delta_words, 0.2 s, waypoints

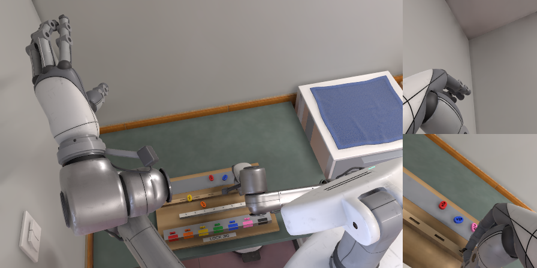R 44 1196 763, -1 100 0, -16 0 99, 0, tips 18 43 122, 19 58 124, 7 47 74, -11 43 66. L -213 383 493, -4 17 98, 37 92 -14, 104, tips 9 10 133, 25 -112 135, 6 -113 135, -11 -113 131. Base. Camera 1235, -6 76 65, 100 8 0

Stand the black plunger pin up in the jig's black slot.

R right 10 up 10 near 10 tipaway 0 open 1t500505499i501495498m500500498r500501497 L away 1 B500500500
